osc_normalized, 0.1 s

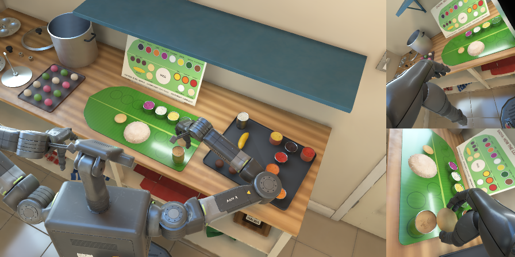R 468 -203 118, 0 1 -100, 84 55 1, 52, tips 15 12 124, 24 79 125, 7 79 125, -10 42 59, -22 40 54. L 224 157 325, 0 0 -100, -100 0 0, 96, tips 15 12 123, 21 -106 124, 4 -106 125, -13 -107 122, -28 -104 102. Base. Camera -357 -304 1307, 60 5 -80, 11 -99 3

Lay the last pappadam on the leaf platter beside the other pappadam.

[0.042, 0.146, -0.002, -0.001, 0.001, 0.032, 0.23, 0.000, 0.000, 0.000, 0.000, 0.000, 0.000, 0.000, 0.000, 0.000, 0.000, 0.000, 0.000, 0.000, 0.000, 0.000, 0.000, 0.000, 0.000, 0.000, 0.000, 0.000, -1.00, 0.000, 0.000, 0.000, 0.000, 0.000, 0.000, 0.000, 0.000, 0.000, 0.000, 0.000, 0.000, 0.000, 0.000, 0.000, 0.000, 0.000, 0.000]
